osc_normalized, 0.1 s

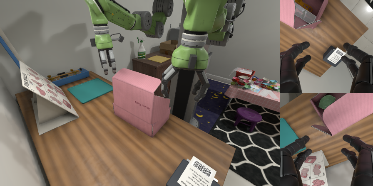R 671 -137 1065, -1 4 -100, 49 87 3, 76, tips 18 -46 146, 18 46 147, -18 46 147, -18 -46 147. L 667 227 1067, -1 -3 -100, -50 86 -2, 77, tips 18 46 146, 18 -47 147, -18 -47 147, -18 47 147. Base. Camera 1019 344 1287, -65 -54 -54, -63 77 -1

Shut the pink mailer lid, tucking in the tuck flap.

[0.010, 0.006, -0.010, 0.000, 0.000, 0.000, -0.21, 0.000, 0.000, 0.000, 0.000, 0.000, 0.000, 0.000, 0.000, 0.000, 0.000, 0.000, 0.000, 0.020, -0.138, -0.020, -0.002, -0.008, -0.001, -0.22, 0.000, 0.000, 0.000, 0.000, 0.000, 0.000, 0.000, 0.000, 0.000, 0.000, 0.000, 0.000, 0.000, 0.000, 0.000]
